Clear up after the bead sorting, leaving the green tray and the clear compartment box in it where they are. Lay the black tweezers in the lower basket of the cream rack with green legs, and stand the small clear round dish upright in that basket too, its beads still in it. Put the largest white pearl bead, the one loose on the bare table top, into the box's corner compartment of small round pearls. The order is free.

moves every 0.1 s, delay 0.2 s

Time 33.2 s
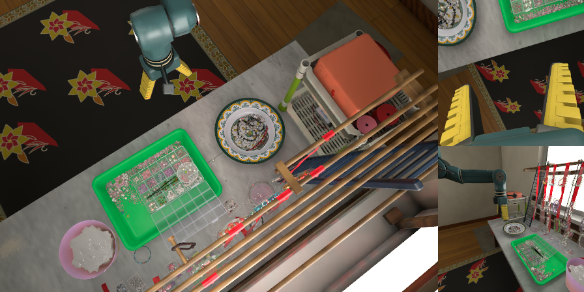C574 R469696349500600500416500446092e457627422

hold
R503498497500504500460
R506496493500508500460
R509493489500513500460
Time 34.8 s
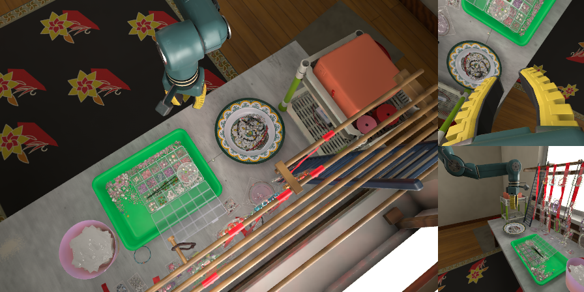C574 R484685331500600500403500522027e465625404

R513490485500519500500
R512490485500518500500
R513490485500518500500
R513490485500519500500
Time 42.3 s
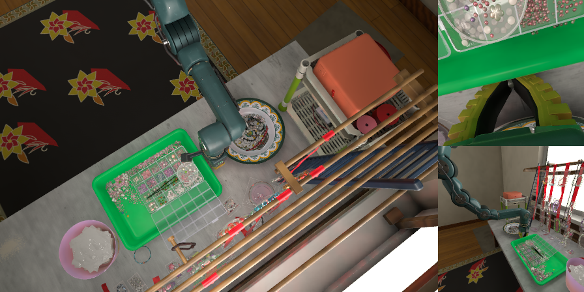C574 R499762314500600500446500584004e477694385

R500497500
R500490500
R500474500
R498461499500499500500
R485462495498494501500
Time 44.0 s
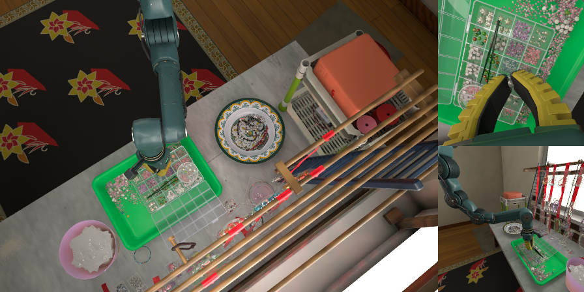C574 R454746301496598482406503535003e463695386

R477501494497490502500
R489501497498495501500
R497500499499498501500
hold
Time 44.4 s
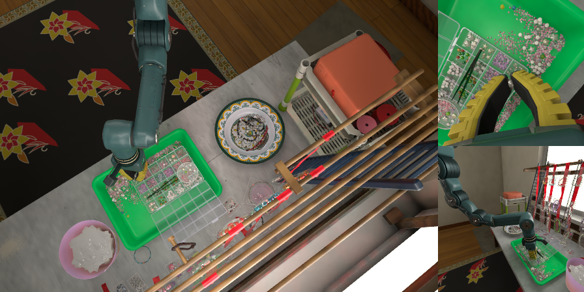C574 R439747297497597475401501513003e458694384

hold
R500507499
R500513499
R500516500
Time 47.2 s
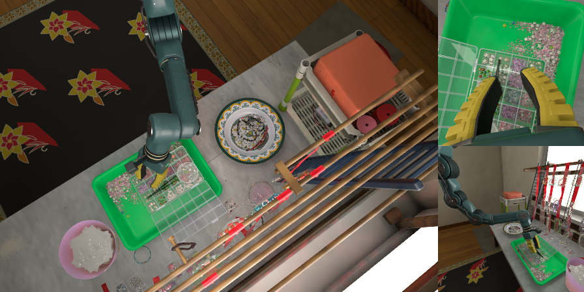C574 R452743294469586460416495555031e466697391

R515499497492515504500
R514499497492514504500
R511499498494511503500
R508499499496508502500
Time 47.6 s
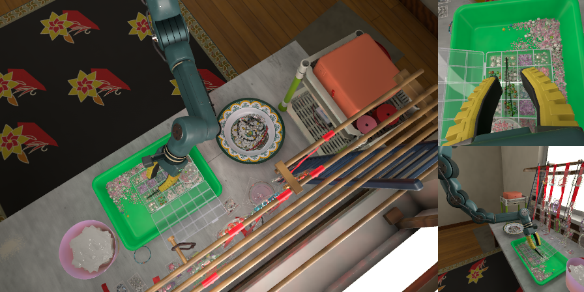C574 R458742293454579460432497573031e470697388

R504499499497504501500
R501500500499501501500
hold
R500500500500500500500
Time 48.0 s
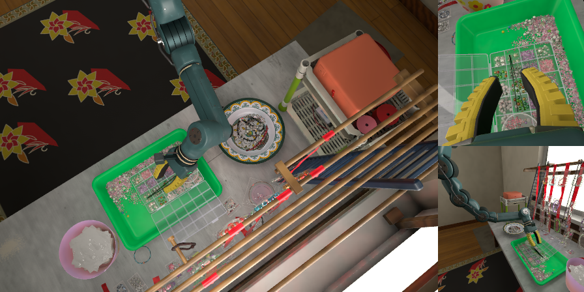C574 R462742292446574460441501581031e474695386

hold
hold
hold
hold
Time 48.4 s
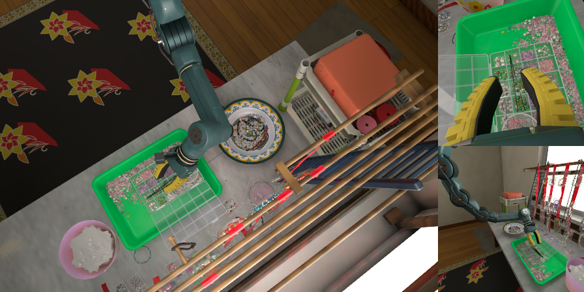C574 R462742292446574460442501581031e474695386

hold
hold
hold
hold
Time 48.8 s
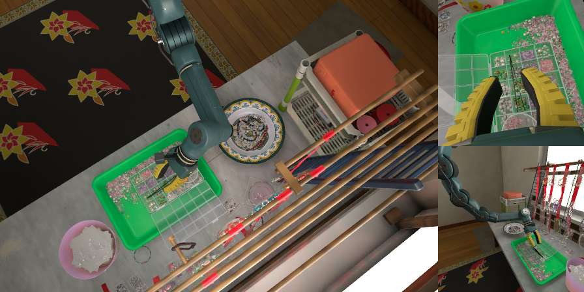C574 R462742292446574460441500581031e474695386

hold
hold
hold
hold
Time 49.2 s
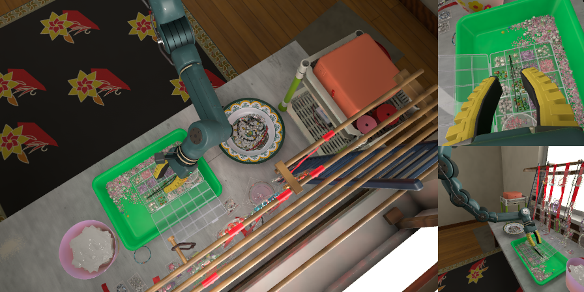C574 R462742292446574460441500581031e474695386

hold
hold
hold
hold
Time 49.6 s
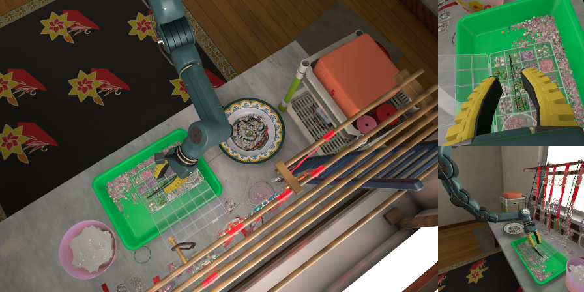C574 R462742292446574460441500581031e474695386

hold
hold
hold
hold
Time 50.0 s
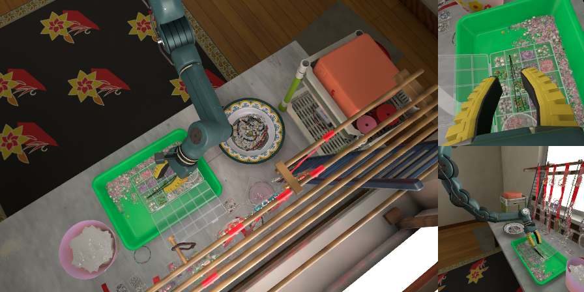C574 R462742292446574460441500581031e474695386

hold
hold
hold
hold
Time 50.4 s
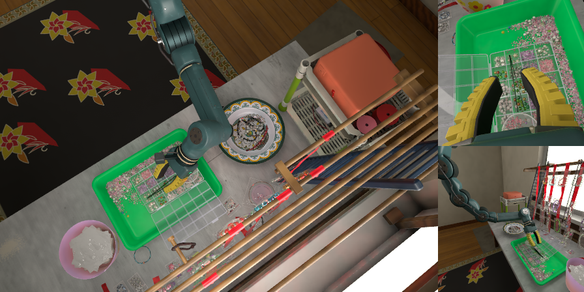C574 R462742292446574460441500581031e474695386

hold
hold
hold
hold
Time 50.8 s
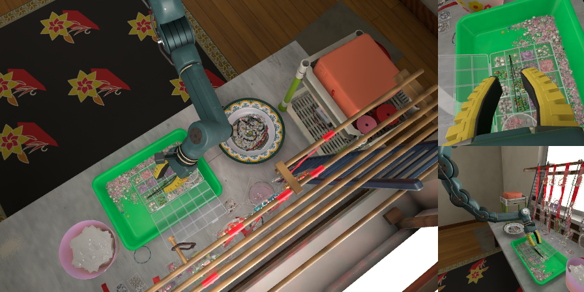C574 R462742292446574460441500581031e474695386

hold
hold
hold
hold
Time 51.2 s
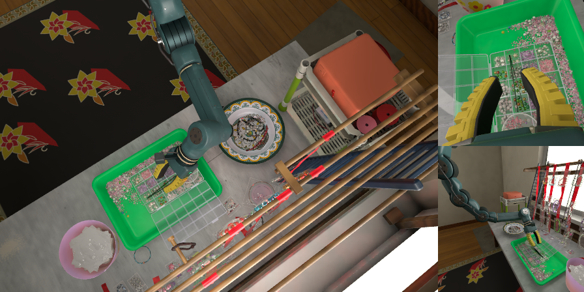C574 R462742292446574460441500581031e474695386

hold
hold
hold
hold
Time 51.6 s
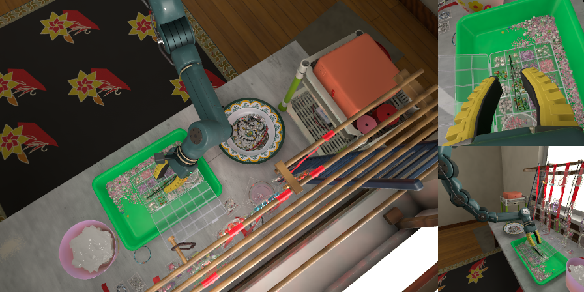C574 R462742292446574460441500581031e474695386

hold
hold
hold
hold
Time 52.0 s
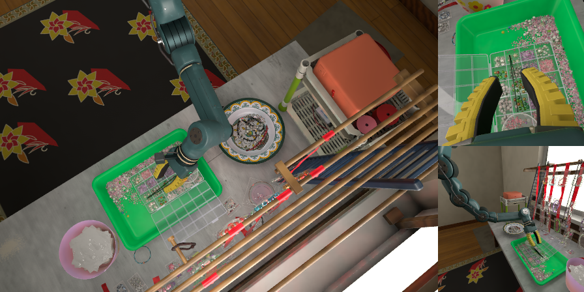C574 R462742292446574460441500581031e474695386

hold
hold
hold
hold
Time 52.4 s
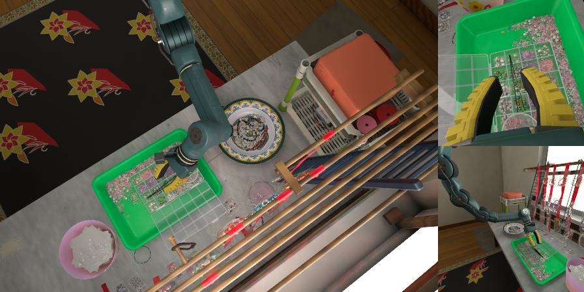C574 R462742292446574460441500581031e474695386

hold
hold
R497506498500500500484
R494513496
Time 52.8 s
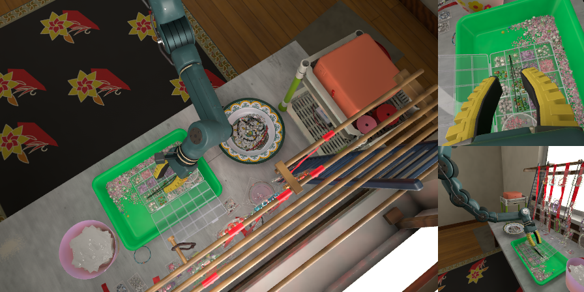C574 R462742292446574460441500581031e474695386

R491520494501500500500
R490523494
R493519496500500499500
R497514498
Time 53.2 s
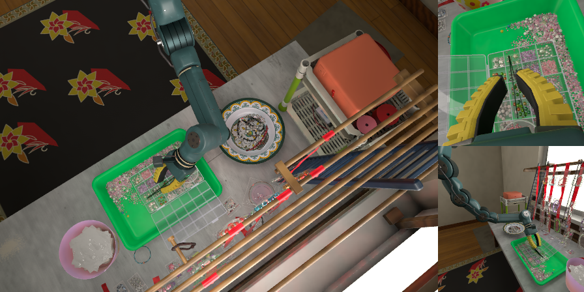C574 R459749290445574461442500581017e473695383

R499510499
R500507500500500500500
R500503500
hold
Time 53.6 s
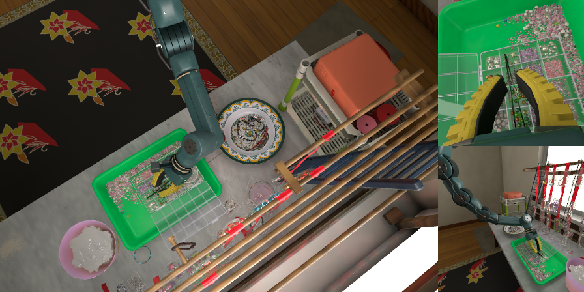C574 R457754289446575461442500581017e473694382

R500502500500500500483
hold
hold
hold
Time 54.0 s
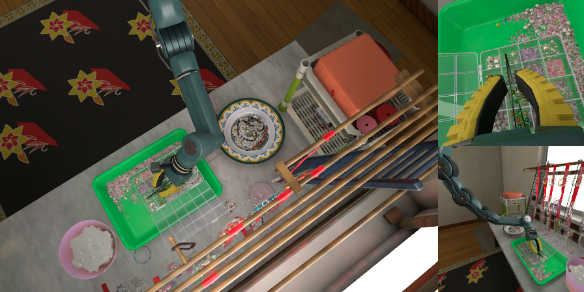C574 R458755289446574461442500581016e473694381

hold
R500501501
hold
hold
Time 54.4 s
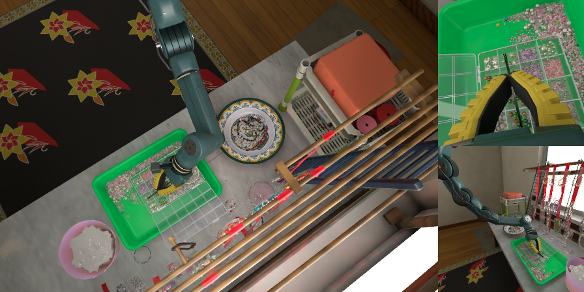C574 R457755289446574461442500581000e473694381

hold
R500492501
R501483502
R505471505500499500500
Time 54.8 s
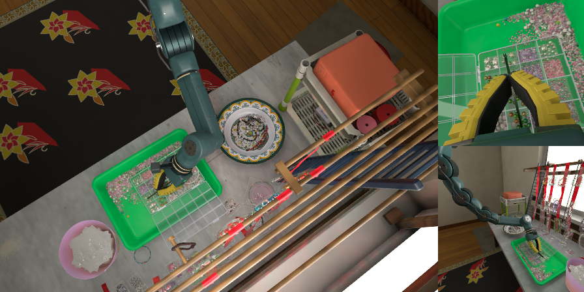C574 R457754289446574461442500581000e473694382

R510467511501497500500
R520474522500493500500
R529487534500489500500
R534495541500488501500
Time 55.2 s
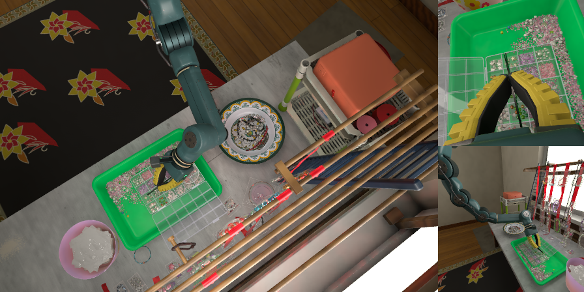C574 R461742292448575459439500579000e472697390

R536497540500488501500
R536498538500487500500
R536498539501487500500
R535499541501487500500
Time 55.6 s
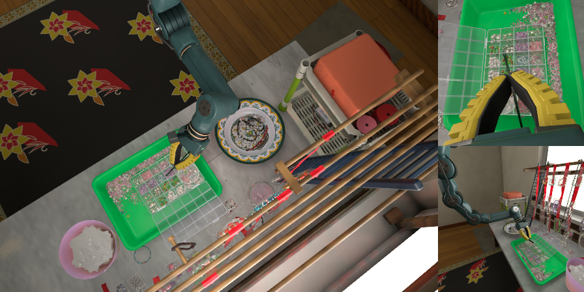C574 R474740307454574451427500568000e469700402

R536498540500488500500
R536498539500488500500
R536498539500487500500
R536498540501487500500
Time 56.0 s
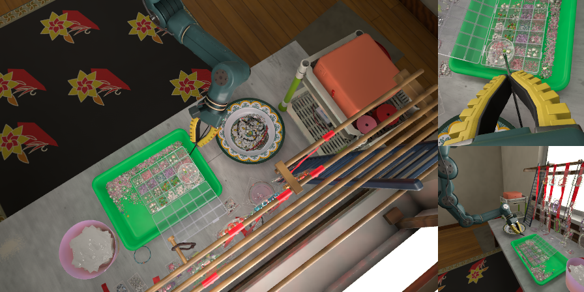C574 R491739326466574442414500551000e461702415

R536498540501487500500
R537498539501487499500
R537498539500487499500
R538498539500488500500
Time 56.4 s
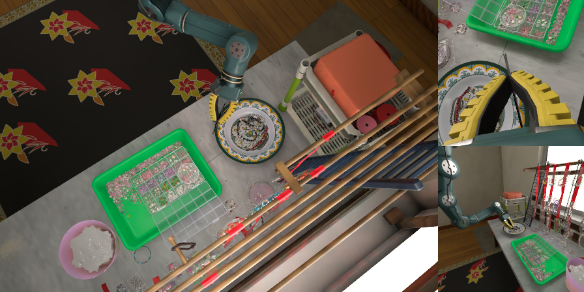C574 R507738344477574437406500534000e457702418

R538498538501488500500
R540497537501488499500
R541497536501488500500
R542497536501488500500
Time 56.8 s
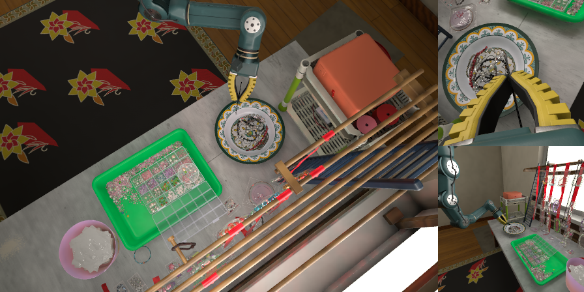C574 R521737358488574434402500518000e458702417

R544496534501488499500
R545496532501488499500
R545496531501489500500
R546495530500489500500
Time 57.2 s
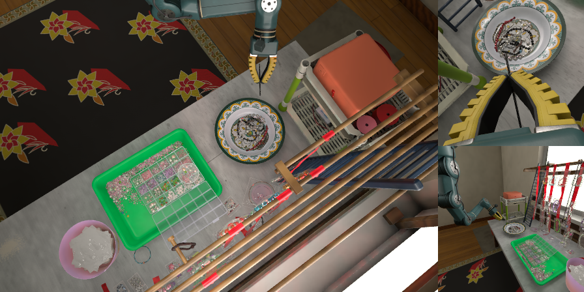C574 R538735373500574433400500500000e466701418

R544495529500489500500
R535496523501491499500
R525497516501494499500
R513499508
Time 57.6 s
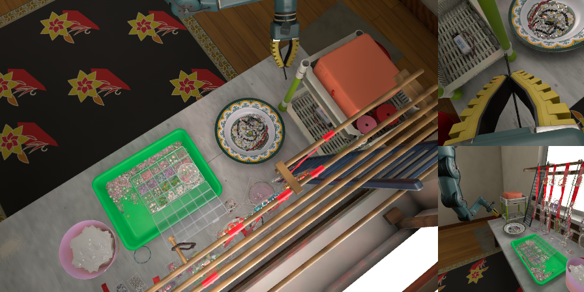C574 R560733388511574434401499483000e481699422

hold
hold
hold
hold
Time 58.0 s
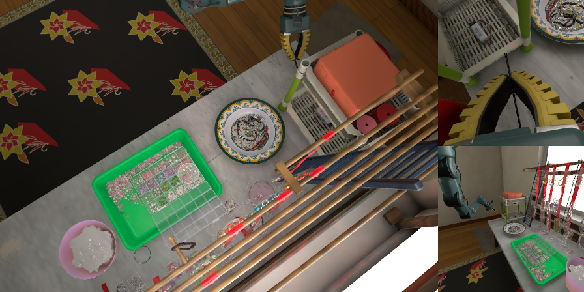C574 R564733391514574435402500479000e483698423

R504504490500499501500
R507510479500499503500
R512517467500499505500
R515520458499499506500
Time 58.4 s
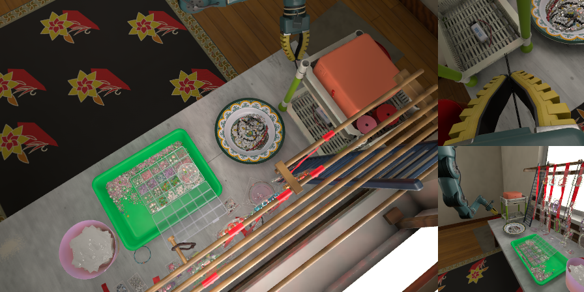C574 R565733389514575435402500479000e484698422

R515518454499499505500
R514513454500499503500
R512507455500499502500
R511504457
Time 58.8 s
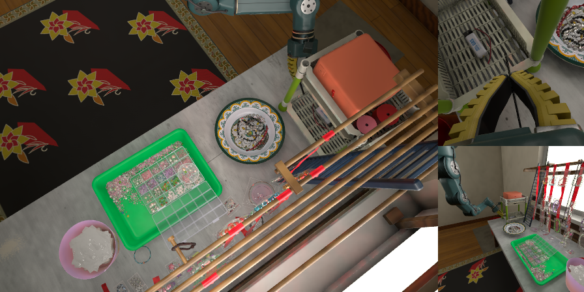C574 R571742370508575434403491478000e495694417

R510507461
R508513466
R505519478
R503521489
